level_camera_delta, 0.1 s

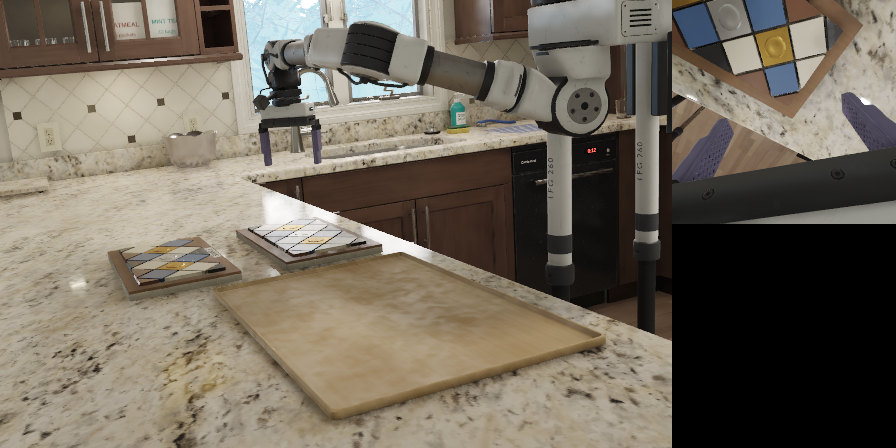R -112 182 1572, 0 100 0, -93 0 37, 110. Base. Camera 348, -2 21 98, 100 9 0

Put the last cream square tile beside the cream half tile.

done
